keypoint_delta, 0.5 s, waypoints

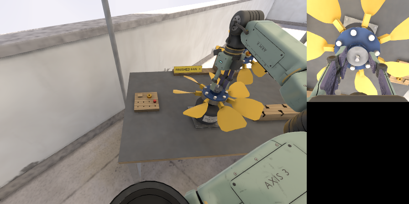R 298 335 467, 0 100 0, -95 0 -33, 45. Base. Camera 559, 0 69 73, 100 0 0

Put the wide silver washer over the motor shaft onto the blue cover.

R500512500492500497508500503 B500500500
